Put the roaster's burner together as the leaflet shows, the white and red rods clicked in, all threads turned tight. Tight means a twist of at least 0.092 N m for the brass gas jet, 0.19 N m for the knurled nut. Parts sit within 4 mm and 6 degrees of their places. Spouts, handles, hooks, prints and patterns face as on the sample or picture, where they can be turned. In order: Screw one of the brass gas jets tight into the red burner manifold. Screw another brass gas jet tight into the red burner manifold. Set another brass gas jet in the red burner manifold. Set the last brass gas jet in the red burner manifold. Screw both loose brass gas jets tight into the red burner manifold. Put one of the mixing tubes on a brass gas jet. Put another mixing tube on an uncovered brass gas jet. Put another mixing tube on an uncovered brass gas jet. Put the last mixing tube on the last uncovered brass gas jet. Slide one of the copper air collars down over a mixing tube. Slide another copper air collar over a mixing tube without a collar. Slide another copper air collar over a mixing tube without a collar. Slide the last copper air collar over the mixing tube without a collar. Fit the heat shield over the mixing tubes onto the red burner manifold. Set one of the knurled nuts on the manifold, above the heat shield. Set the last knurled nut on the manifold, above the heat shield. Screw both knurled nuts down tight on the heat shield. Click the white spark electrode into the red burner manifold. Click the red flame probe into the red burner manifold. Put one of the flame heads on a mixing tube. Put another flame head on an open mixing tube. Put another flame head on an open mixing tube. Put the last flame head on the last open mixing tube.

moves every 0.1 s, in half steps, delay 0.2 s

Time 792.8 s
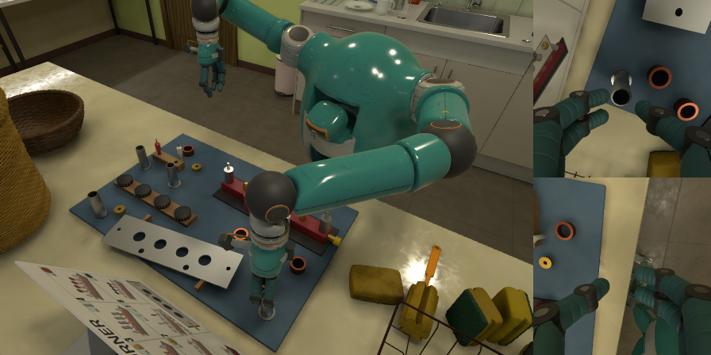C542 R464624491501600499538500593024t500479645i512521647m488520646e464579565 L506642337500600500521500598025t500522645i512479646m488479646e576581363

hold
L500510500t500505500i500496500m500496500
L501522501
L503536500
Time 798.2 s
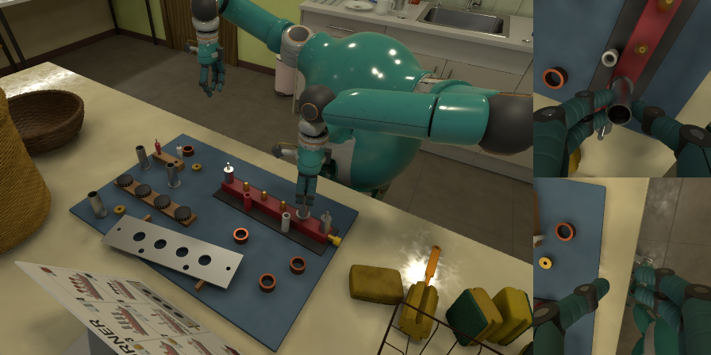C542 R464624492501600499538500593024t500479645i512521647m488520646e464579565 L528639394500600498520502598016t500516645i512484646m488483646e594568362

L501514501
L501508501
L500504500
hold
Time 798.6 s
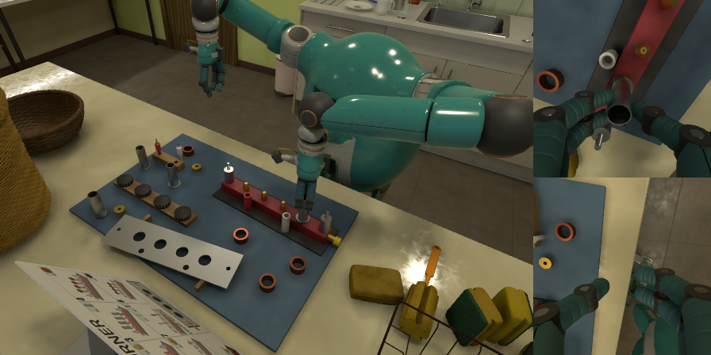C542 R464624492501600499538500593024t500479645i512521647m488520646e464579565 L528642394500600498520502598016t500516645i512484646m488483646e594569362

hold
Rt500495500i500504500m500505500 Lt500491497i500507498m500508497
Lt500497499i500502499m500503499
Ri500504500 Lt500501500i500499500m500499500
Lt500502500i500498500m500498500
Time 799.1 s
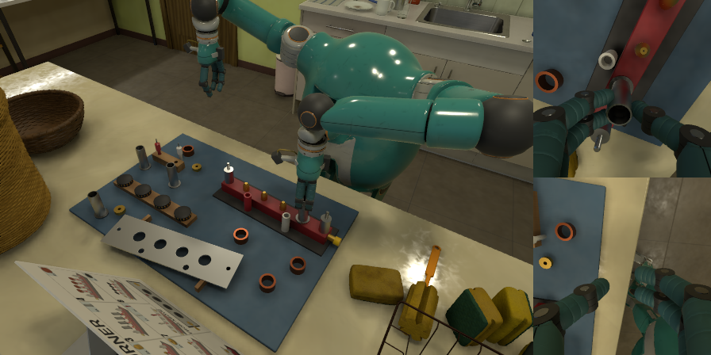C542 R464624492501600499538500593026t500478645i512521647m488521646e464579565 L528642394500600498520502598016t500517645i512484646m488483646e593569362

Lt500503500i500497500m500497500
Lt500504500i500496500m500496500
Lt500506500i500494500m500494500
Lm500497500
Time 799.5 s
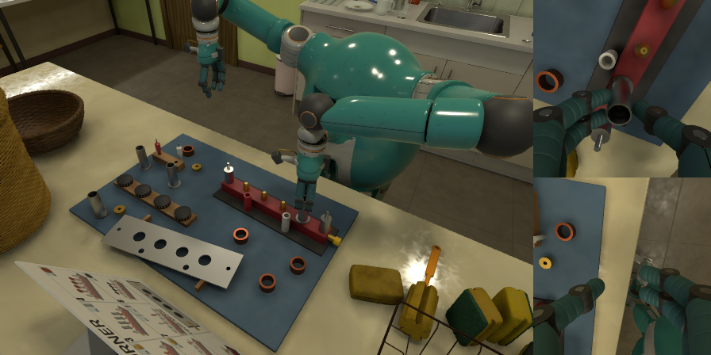C542 R464624492501600499538500593034t500474645i512525647m488525646e464579565 L528642394500600498520502598022t500520645i512481647m488480647e594569362

Li500497500
hold
R499498499
R488498489500494500500 L500494500
R475498477500488500500 L500486500
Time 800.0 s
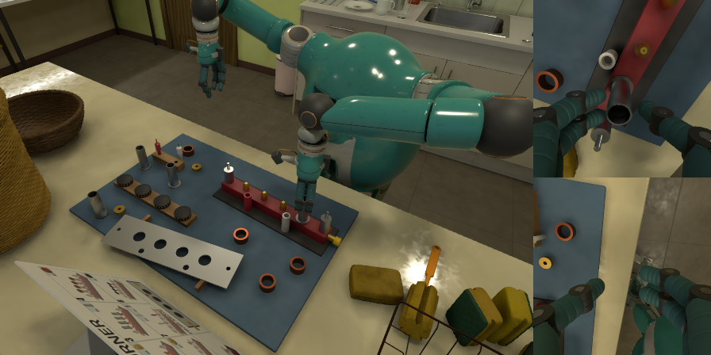C542 R464624492501600499538500593034t500474645i512525647m488525646e464579565 L528642394500600498520502598032t500525645i512476647m488476647e594569362

R452496460500482500500e472510456 L499476499
R433494446500474500500 L501466499500498500500
R421496435501470501500 L516450491500486500500
R418500430501468501500 L537436482500470500500
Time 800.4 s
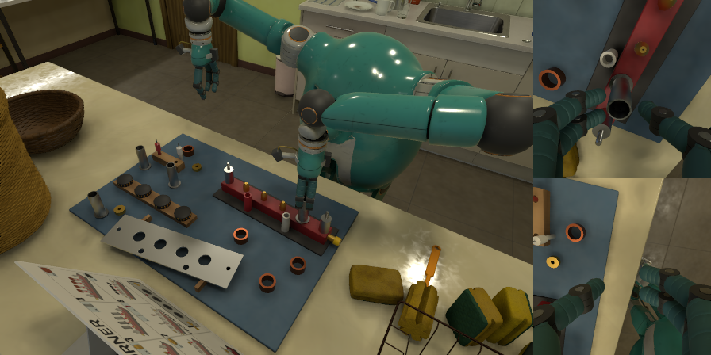C542 R458623487501600499530500595034t500474645i512525647m488525646e460581559 L528640394500600498519502598032t500525645i512476647m488476647e594568362

R418500430499466501500 L559440472501456501500
R418500430499466501500e480506418 L574454464501446501500e594486506
R418508430500466503500e487498416 L584474460501442501500
R418520433500466503500e491504417 L588488458500442500500
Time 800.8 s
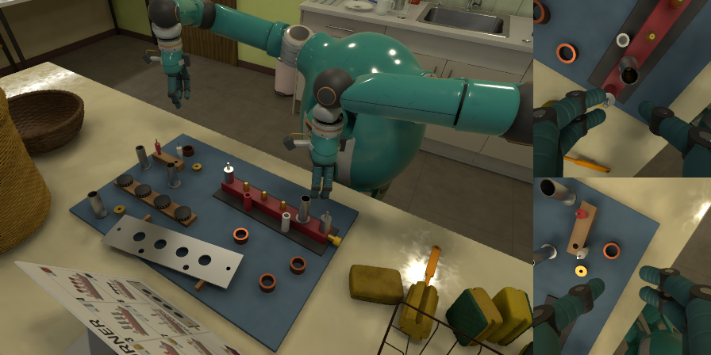C542 R440622472502600499506500600034t500474645i512525647m488525646e452586542 L536627390500600498499502600032t500525645i512476647m488476647e605564363

R426544439500468503500 L585498458501444499500
R435562447500468503500 L581500460501448499500
R449564458499472501500 L569500468500456500500
R463558470499478501500 L555500474500464500500
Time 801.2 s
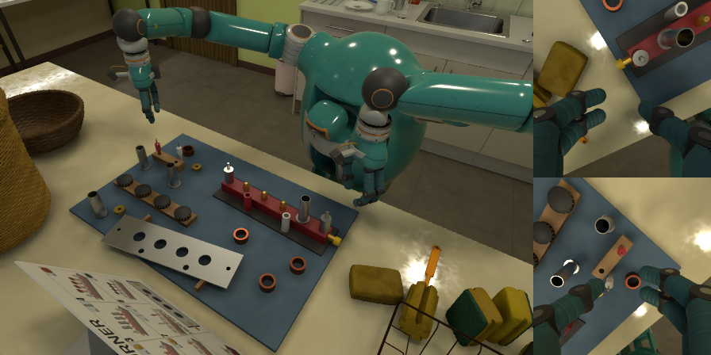C542 R423627458502600500481500598034t500474645i512525647m488525646e450588523 L555624381499600499457500590032t500525645i512476647m488476647e628565365

R475542480499484501500 L540500482500476500500
R482528487499488501500 L525500487500484500500
R491514495 L511498494
hold
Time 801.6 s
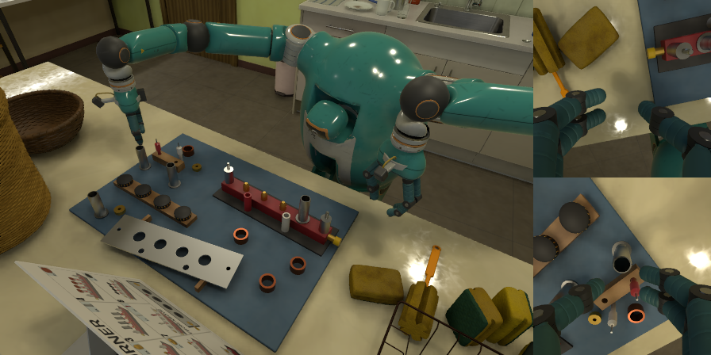C542 R414640451502600500465501594034t500474645i512525647m488525646e450593514 L567624375499600500434500575032t500525645i512476647m488476647e642570368

R500500500
L499500501
R500502500
R500510500
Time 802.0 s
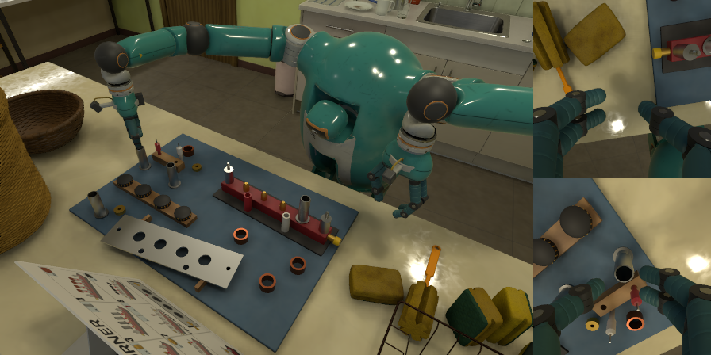C542 R413641450502600500462501593034t500474645i512525647m488525646e450594513 L569623374499600500431499573032t500525645i512476647m488476647e644571369

R500522500
R501536501499500501500
R501542501
R499534501
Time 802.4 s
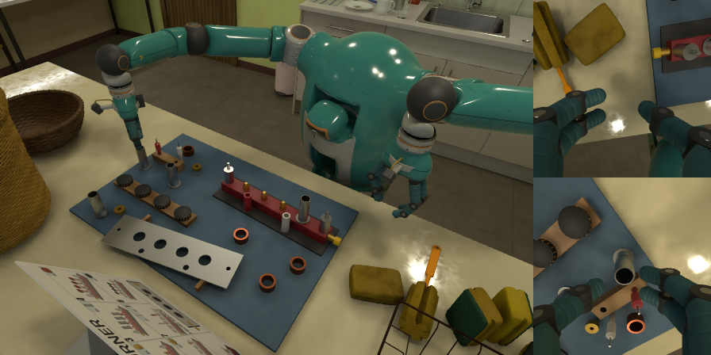C542 R413644450502600500462501593034t500474645i512525647m488525646e449595513 L569624374499600500431500573032t500525645i512476647m488476647e644570369

R500522500
R500510500
hold
hold
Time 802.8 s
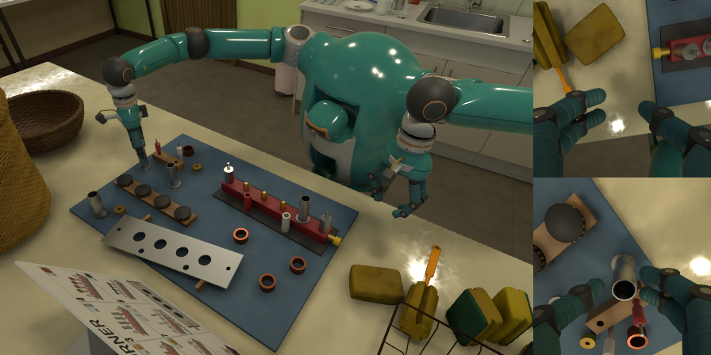C542 R413651450501600499462501593034t500474645i512525647m488525646e449599515 L569624374499600500431500573032t500525645i512476647m488476647e644570369

hold
Rt500508500i500492500m500492500
Rt500511500i500488500m500489500
Rt500511500i500488500m500489500
Rt500501500i500498500m500499500
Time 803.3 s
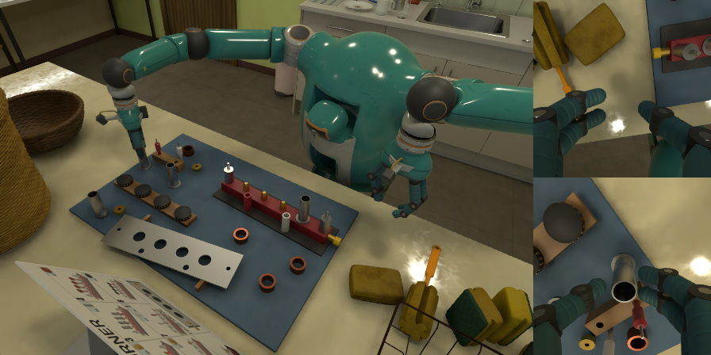C542 R413651450501600499462501593027t500477645i512522647m488522646e449599515 L569624374499600500431500573032t500525645i512476647m488476647e644570369

Rt500504498i500497498m500497498
Rt500510496i500494497m500493497
Rt500512495i500492496m500491497
Rt500512495i500491497m500490497
R500494500i500491497
R500484500
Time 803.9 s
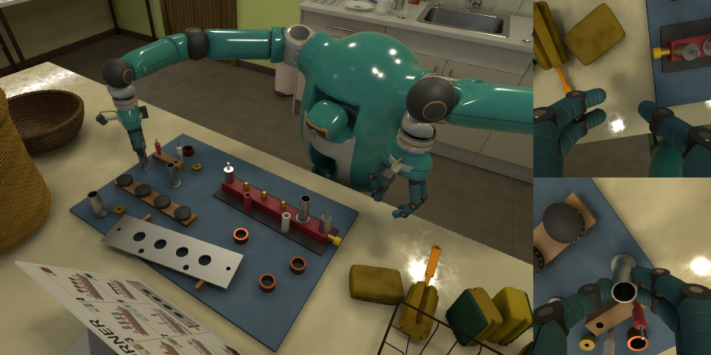C542 R413651450501600499462501593016t500483645i512516646m488517646e449599515 L569624374499600500431500573032t500525645i512476647m488476647e644570369

R508470497
R521454492
R539438481
R556428473
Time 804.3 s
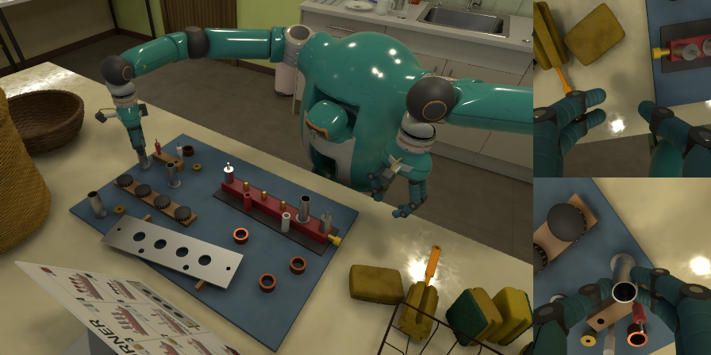C542 R414649450501600499462501593016t500483645i512516646m488517646e449598515 L568623374499600500431500573032t500525645i512476647m488476647e644570369

R569426468
R574428464
R580434461e508458475
R587450459500500500500e511456475
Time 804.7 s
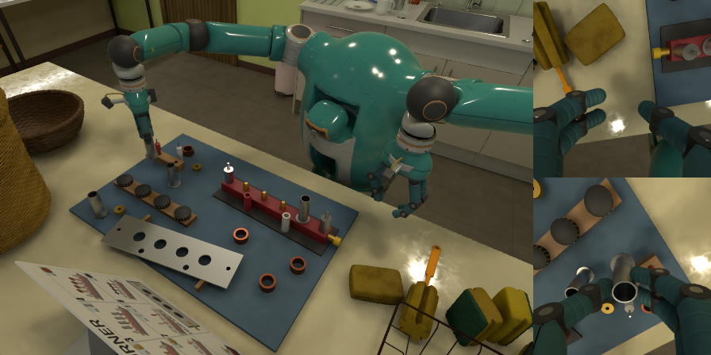C542 R425634444501600499462501593016t500483645i512516646m488517646e450591513 L569623374499600500431500573032t500525645i512476647m488476647e644570369

R592468456e511472470
R596482455500500500500e512484462
R598498453
R598496453
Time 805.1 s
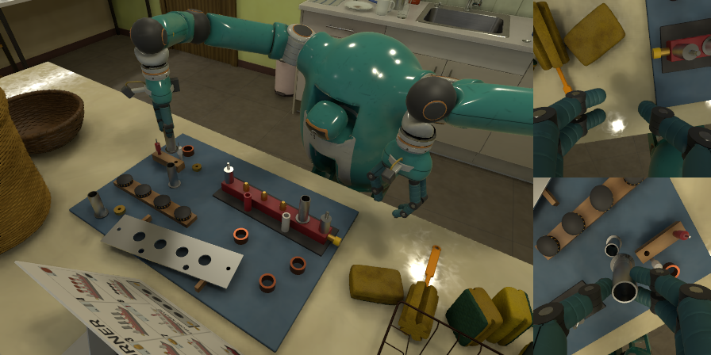C542 R444623435500600499462501592016t500483645i512516646m488517646e452583507 L569623374499600500431500573032t500525645i512476647m488476647e644571369

R599498452
R601498453
R599498454
R596500455
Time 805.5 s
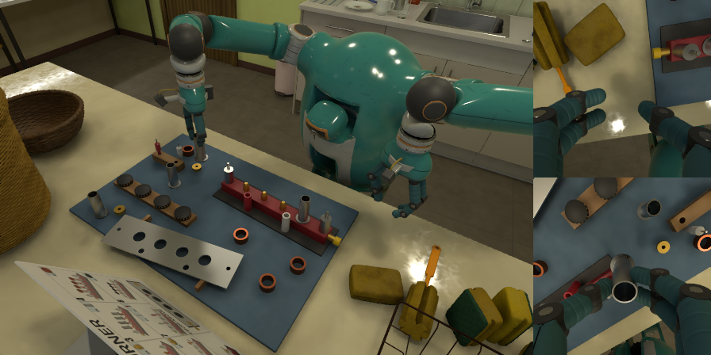C542 R465623425500600500462500592016t500483645i512516646m488517646e455582496 L569624374499600500431500573032t500525645i512476647m488476647e644571369

R598504453499500501500
R598512453
R596518455
R592528456
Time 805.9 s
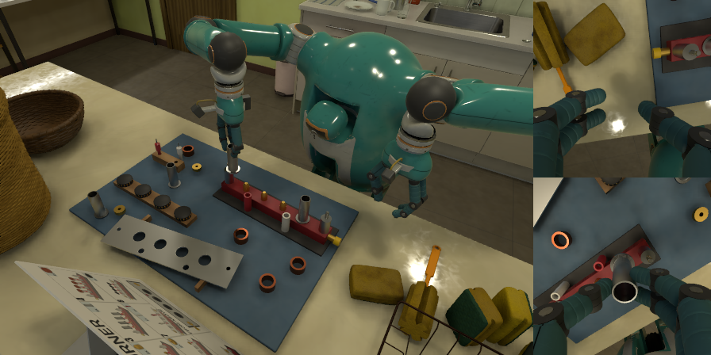C542 R487623415500600500462500593016t500483645i512516646m488517646e462581482 L569624374499600500431500573032t500525645i512476647m488476647e644571369

R583530461
R570528466
R554522476
R536516484
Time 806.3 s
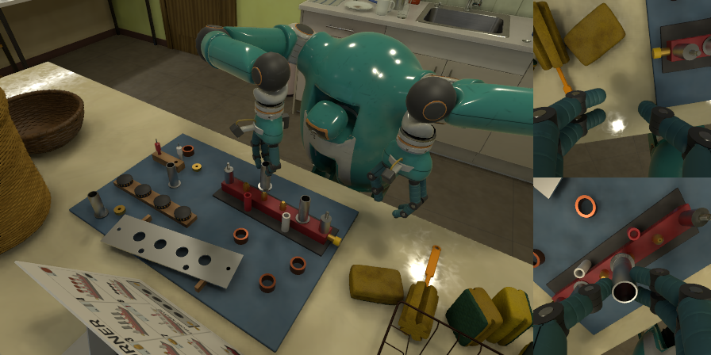C542 R507629405500600500462500593016t500483645i512516646m488517646e472583469 L569624374499600500431500573032t500525645i512476647m488476647e644571369

R519508490
R508502497
hold
hold
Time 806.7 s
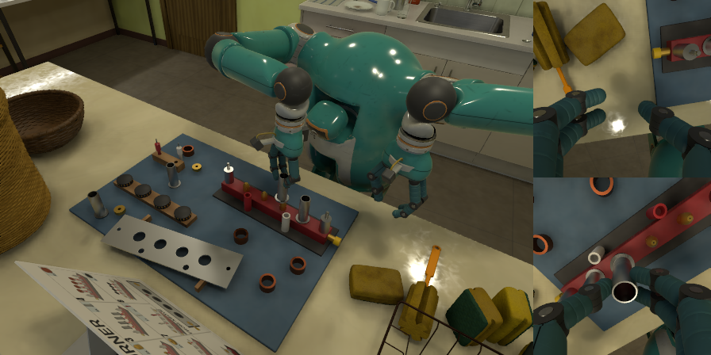C542 R516633401500600500462500593016t500483645i512516646m488517646e477584463 L569624374499600500431500573032t500525645i512476647m488476647e644571369

R500504500501500499500
R501510499504500498500
R503512500
R503510500503500500500
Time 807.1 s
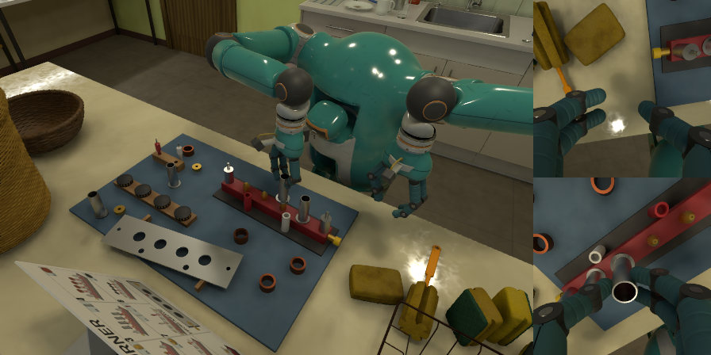C542 R516633401501600500462500593016t500483645i512516646m488517646e477584463 L569623374499600500431500573032t500525645i512476647m488476647e644571369

R500508500
R500506500
R500506500
R500506500
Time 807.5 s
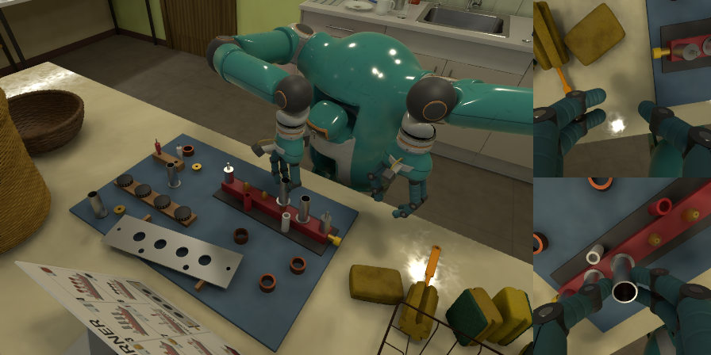C542 R517636401501600502462498593016t500483645i512516646m488517646e478586462 L569624374499600500431500573032t500525645i512476647m488476647e644571369

R500508500i500492498m500489496
R501512501
R501516501
R500518500
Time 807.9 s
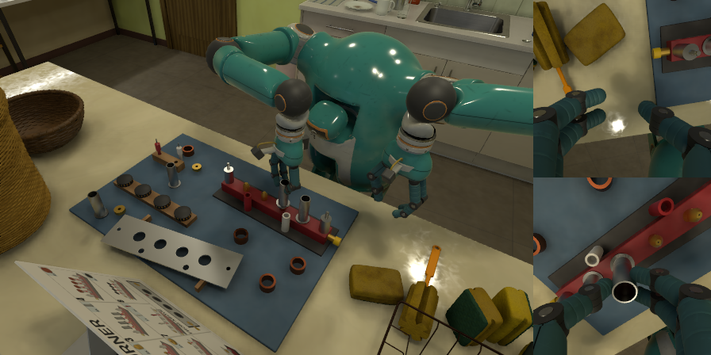C542 R517638401501600502462498593016t500483645i512516646m488517646e478587462 L569624374499600500431500573032t500525645i512476647m488476647e644571369

R500514500
R500510500
hold
hold
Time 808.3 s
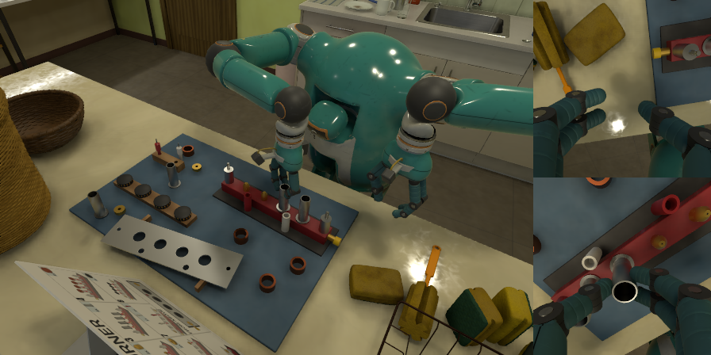C542 R517642401501600502462498593016t500483645i512516647m488517646e477589462 L569624374499600500431500573032t500525645i512476647m488476647e644571369

hold
R500500500t500508497i500494498m500492497
Rt500503499i500498499m500497499
Rt500499500i500501500m500501500
Rt500498500i500502500m500502500
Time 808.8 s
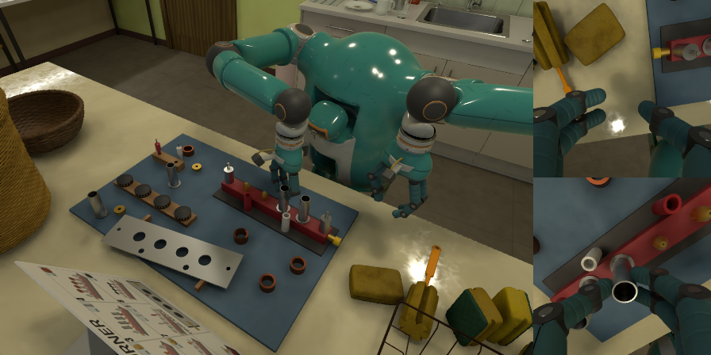C542 R517642401501600502462499593016t500483645i512516647m488517646e477589462 L569624374499600500431500573032t500525645i512476647m488476647e644571369

Rt500497500i500503500m500503500
Rt500496500i500504500m500504500
Rt500495500i500507500m500505500
Ri500505500
hold
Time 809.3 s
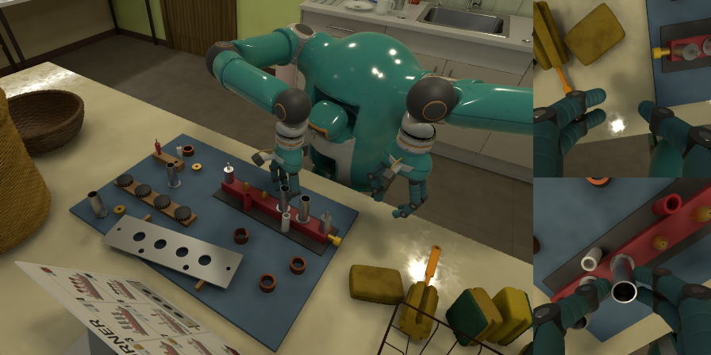C542 R517642401501600502462499593023t500479645i512519647m488520646e477589462 L569624374499600500431500573032t500525645i512476647m488476647e644571369

hold
hold
R500494500
R500486500
R500476500
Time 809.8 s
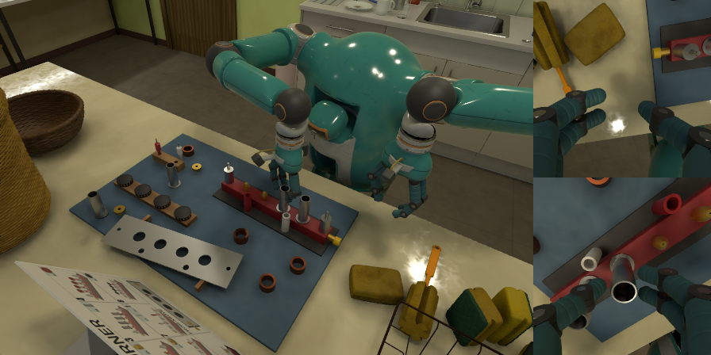C542 R517642401501600502462499593031t500475645i512524647m488524646e477589462 L569624374499600500431500573032t500525645i512476647m488476647e644571369

R496466502
R483448507
R464438513
R435456525
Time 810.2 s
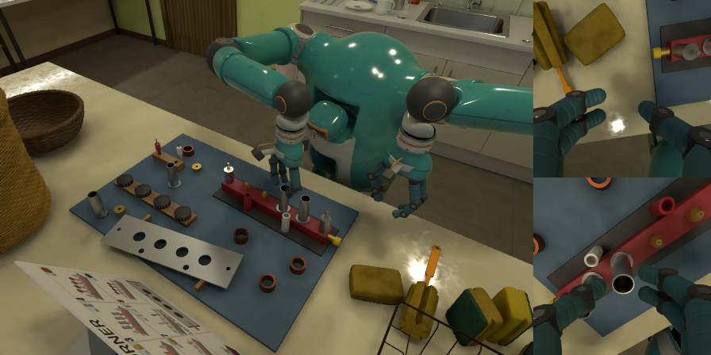C542 R516637401501600502462499593031t500475645i512524647m488524646e478587462 L569624374499600500431500573032t500525645i512476647m488476647e644571369

R410482535
R400496540
R399498539
R402500538500498500500
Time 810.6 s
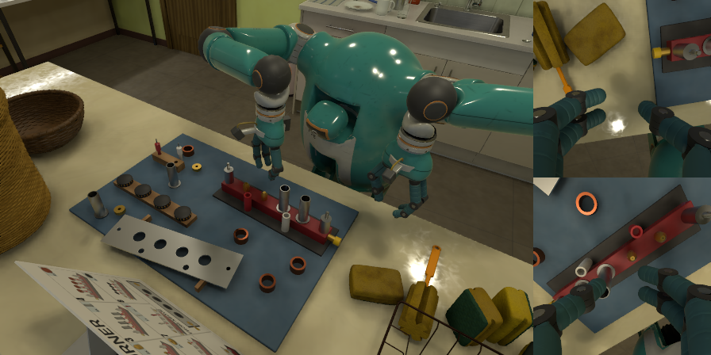C542 R503628406501600502462499593031t500475645i512524647m488524646e471583470 L569624374499600500431499573032t500525645i512476647m488476647e644571369

R402500538
R400500540500500500500
R399500539
R399506539499500499500
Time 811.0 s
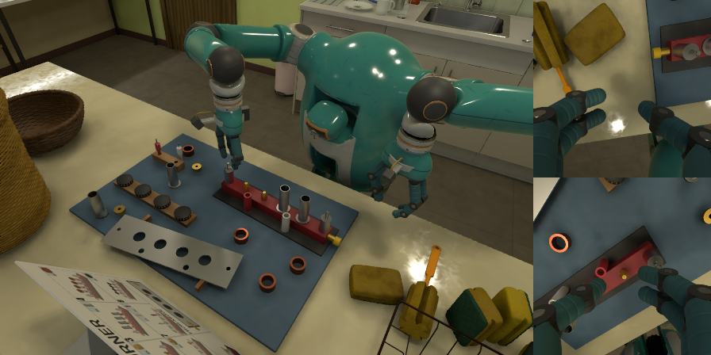C542 R481628415501600501461499592031t500475645i512524647m488524646e461584484 L569624374499600500431499573032t500525645i512476647m488476647e644571369

R402514538
R407528535
R415540532499500501500
R428544527
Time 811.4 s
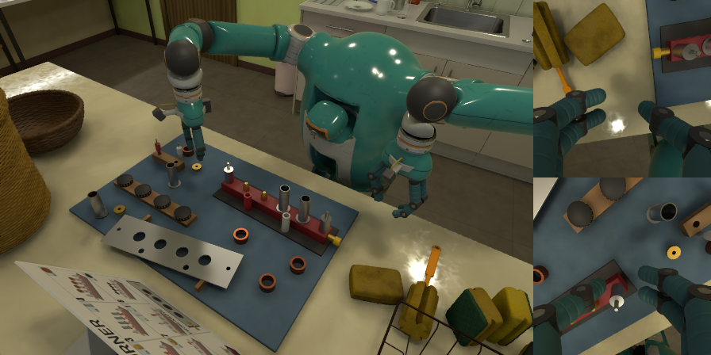C542 R459630423502600500462500592031t500475645i512524647m488524646e455586495 L569624374499600500431499573032t500525645i512476647m488476647e644571369

R443540522
R461530516
R475520510
R489510503
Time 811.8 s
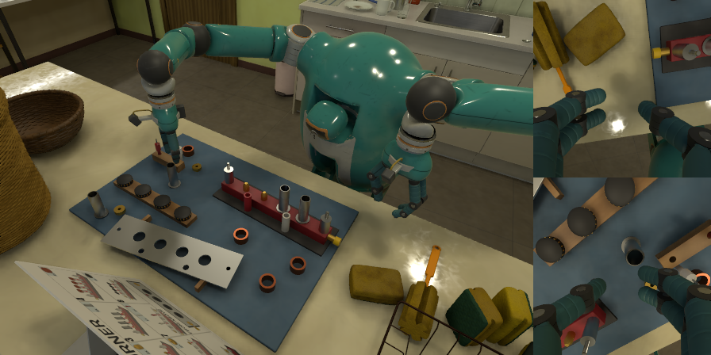C542 R443638429502600500462501592031t500475645i512524647m488524646e452591502 L569624374499600500431500573032t500525645i512476647m488476647e644571369

hold
hold
R500498500
hold
hold
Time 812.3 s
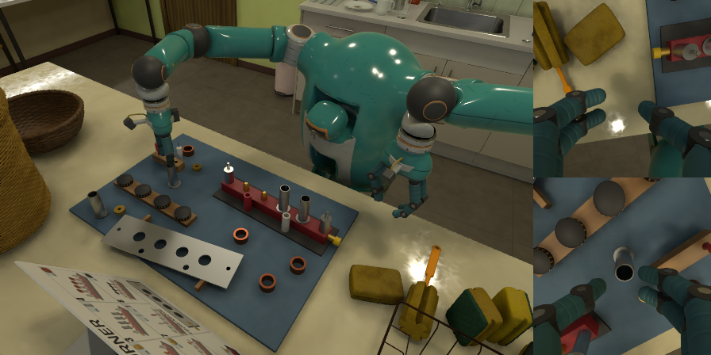C542 R440641431501600500462501592031t500475645i512524647m488524646e451592503 L569624374499600500431500573032t500525645i512476647m488476647e644571369

R500512500
R499524501
R500536503
R500542503499500501500
R500538500
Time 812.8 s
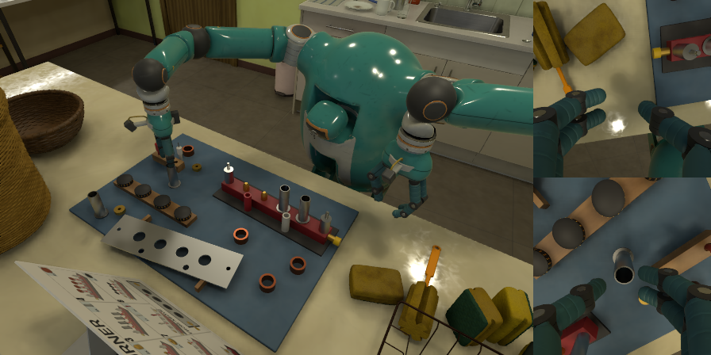C542 R440644431501600500462501592031t500475645i512524647m488524646e451593504 L569624374499600500431500573032t500525645i512476647m488476647e644571369

R500524500
R500512500
hold
hold
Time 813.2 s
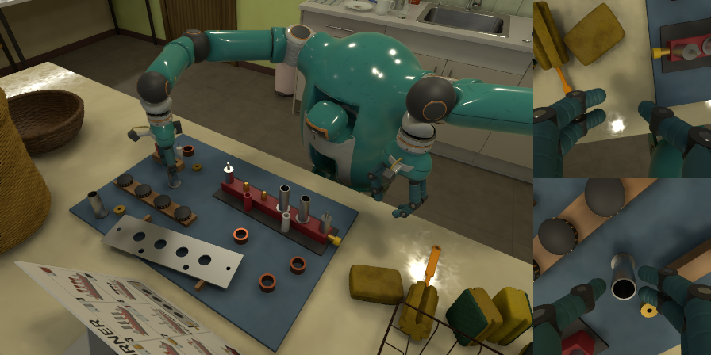C542 R440651431500600499462501592031t500475645i512524647m488524646e451597505 L569624374499600500431500573032t500525645i512476647m488476647e644571369

hold
Rt500508500i500491500m500492500
Rt500511500i500488500m500488500
Rt500511500i500488500m500488500
Rt500501499i500499499m500500499
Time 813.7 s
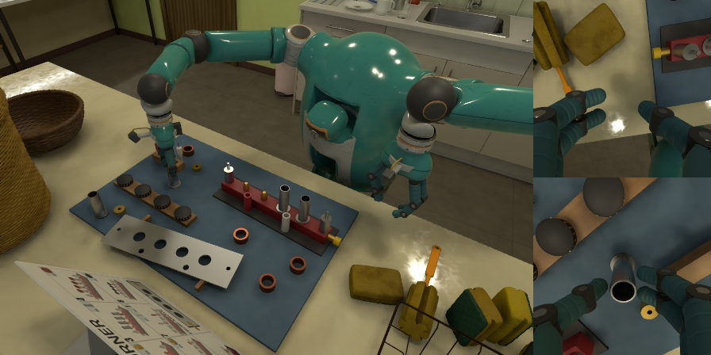C542 R440652431501600499462501592024t500479645i512520647m488521647e451597505 L569624374499600500431500573032t500525645i512476647m488476647e644571369

Rt500505497i500497497m500498498
Rt500510495i500493496m500494496
R500494500t500511495m500492497
R500484500t500512496i500491497m500491497
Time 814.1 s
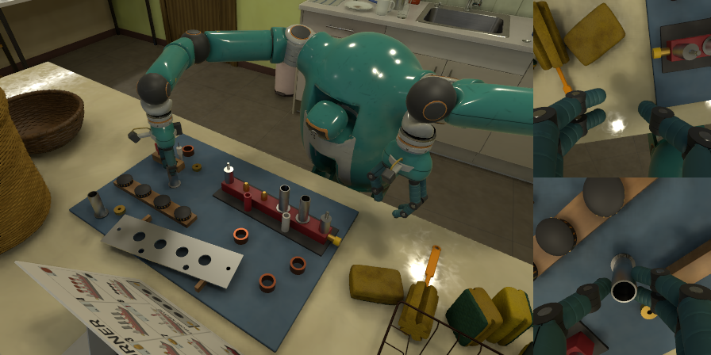C542 R440651431501600499462501592019t500481645i512517647m488517647e451597505 L569624374499600500431500573032t500525645i512476647m488476647e644571369

R507468498
R518452495
R535436488
R554424481e510456482
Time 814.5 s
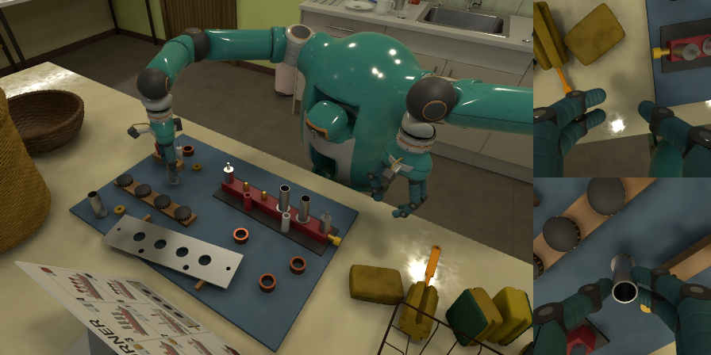C542 R441647431501600499462501592016t500483645i512516646m488517646e451596504 L569623374499600500431500573032t500525645i512476647m488476647e644571369

R572426476
R585438471
R595460469
R600480466
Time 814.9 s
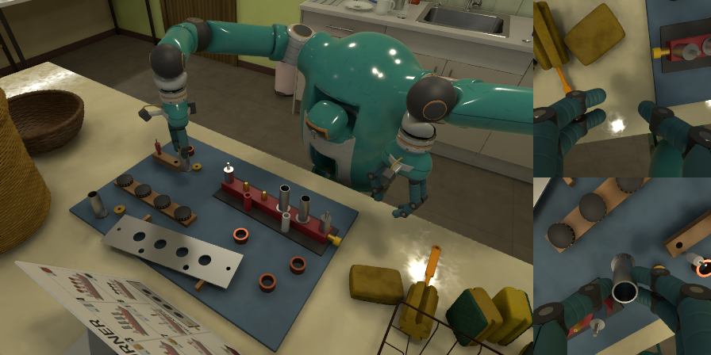C542 R454632427500600499462501592016t500483645i512516646m488517646e453587501 L569623374499600500431500573032t500525645i512476647m488476647e644571369

R603494466
R606498465
R604502467
R601508467
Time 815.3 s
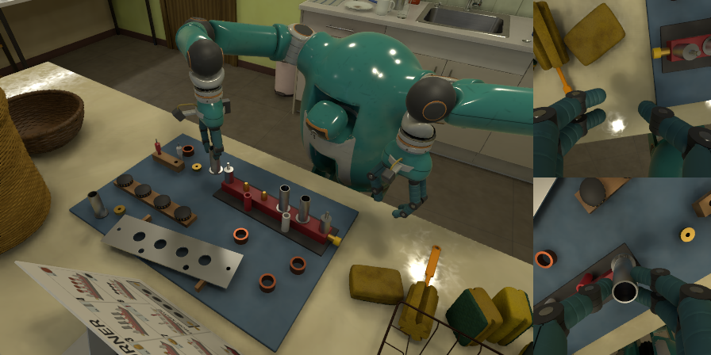C542 R476628419501600500462501592016t500483645i512516646m488517646e457584491 L569624374499600500431500573032t500525645i512476647m488476647e644571369

R592516469
R576520474497500500500
R558518482
R540512488
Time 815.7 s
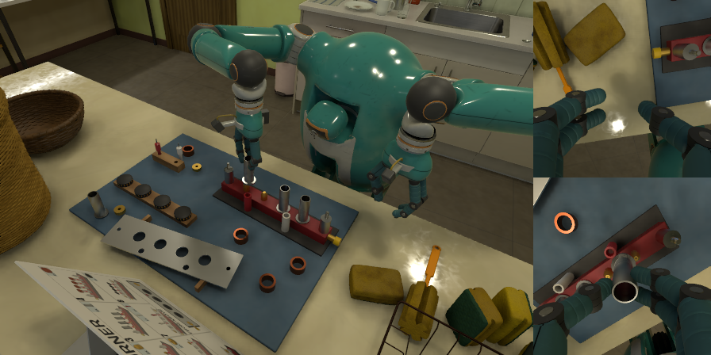C542 R497630412501600499462501592016t500483645i512516646m488517646e464584479 L569624374499600500431500573032t500525645i512476647m488476647e644571369

R522506493
hold
R500500500
hold
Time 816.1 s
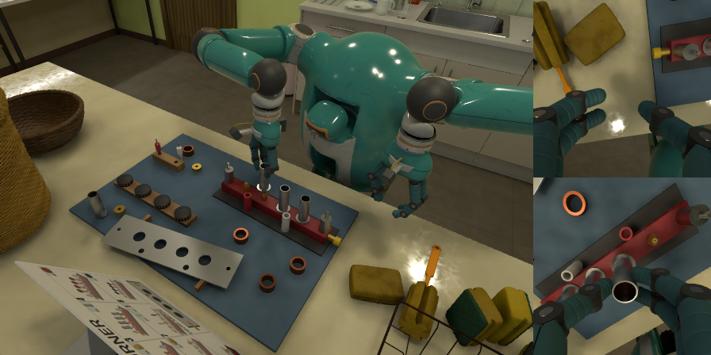C542 R504633410501600499462501592016t500483645i512516646m488517646e467585474 L569624374499600500431500573032t500525645i512476647m488476647e644571369

hold
R501504499501500499500
R500512497503500500500
R500514497
R501512499
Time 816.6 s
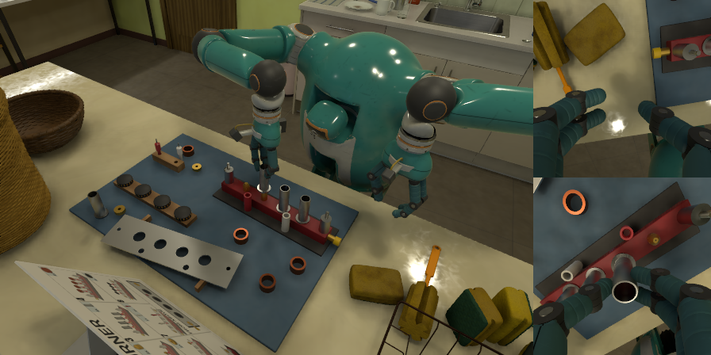C542 R505634410501600499462501592016t500483645i512516646m488517646e467585473 L569623374499600500431500573032t500525645i512476647m488476647e644571369

R501510499
R500508500
R500506500
R500506500
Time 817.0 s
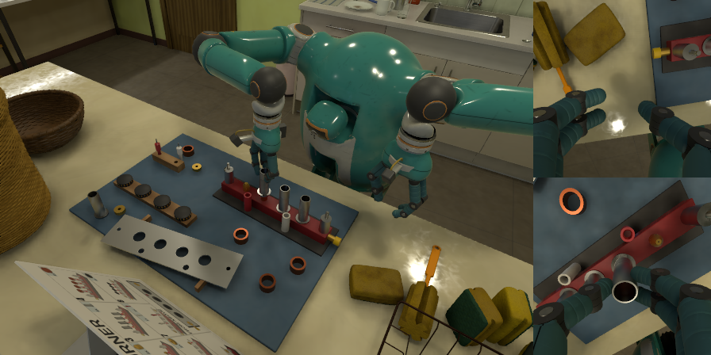C542 R504636409501600500462500592016t500483645i512516646m488517646e468587473 L569624374499600500431500573032t500525645i512476647m488476647e644571369

R500508500
R501512501
R501518501
R500520500
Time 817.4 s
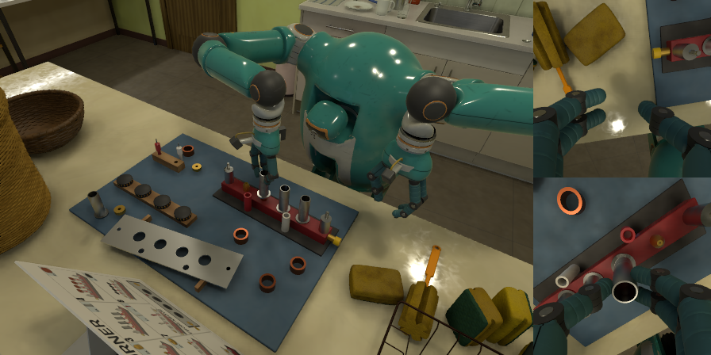C542 R504638409501600500462500592016t500483645i512516646m488517646e467588473 L569624374499600500431500573032t500525645i512476647m488476647e644571369

R500516500
R500508500
hold
R500500500
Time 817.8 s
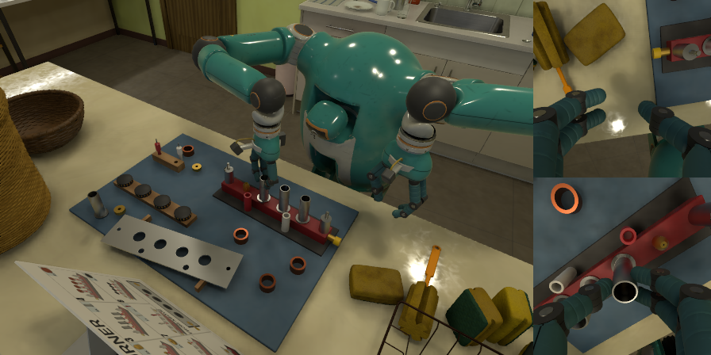C542 R505642409501600500462500592016t500483645i512516646m488517646e467590473 L569624374499600500431500573032t500525645i512476647m488476647e644571369

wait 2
Rt500508497i500493498m500493498
Rt500503499i500498499m500498499
Rt500499500i500501500m500501500
Rt500498500i500502500m500502500
